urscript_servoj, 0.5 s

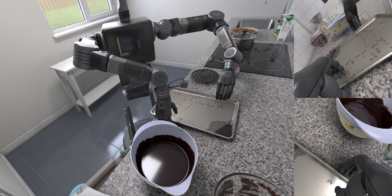R joints 99 -1 -114 76 -88 62 -58, 480 116 34, -24 47 -85, 70 -52 -49, 37, tips 15 22 124, 21 74 126, 4 73 125, -13 73 121, -28 75 109. L joints 28 91 -51 103 133 -31 -63, 400 401 24, 15 -15 -98, -72 66 -21, 36, tips 15 -21 125, 21 -72 126, 4 -72 126, -13 -73 121, -27 -74 109. Torso joints 343. Camera 951 -54 543, -79 9 -61, 21 97 -13
servoj([1.7255, -0.0131, -1.9928, 1.3289, -1.5436, 1.0759, -1.0192]) # right
rq_move(158) # right
set_thumb([0.015, 0.022, 0.124]) # right
set_index([0.021, 0.074, 0.126]) # right
set_middle([0.004, 0.073, 0.125]) # right
set_ring([-0.013, 0.073, 0.121]) # right
set_little([-0.028, 0.075, 0.109]) # right
servoj([0.4953, 1.5913, -0.8852, 1.7978, 2.3163, -0.5390, -1.1023]) # left
rq_move(160) # left
set_thumb([0.015, -0.021, 0.125]) # left
set_index([0.021, -0.072, 0.126]) # left
set_middle([0.004, -0.072, 0.126]) # left
set_ring([-0.013, -0.073, 0.121]) # left
set_little([-0.027, -0.074, 0.109]) # left
set_torso([0.343])

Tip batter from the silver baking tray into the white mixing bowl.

servoj([1.8655, 0.0561, -1.9399, 1.4703, -1.5045, 1.1644, -0.8915]) # right
rq_move(159) # right
set_thumb([0.015, 0.021, 0.124]) # right
set_index([0.021, 0.072, 0.126]) # right
set_middle([0.004, 0.072, 0.125]) # right
servoj([0.5771, 1.5869, -0.7617, 1.8546, 2.1532, -0.6653, -0.8982]) # left
rq_move(158) # left
set_little([-0.027, -0.075, 0.109]) # left
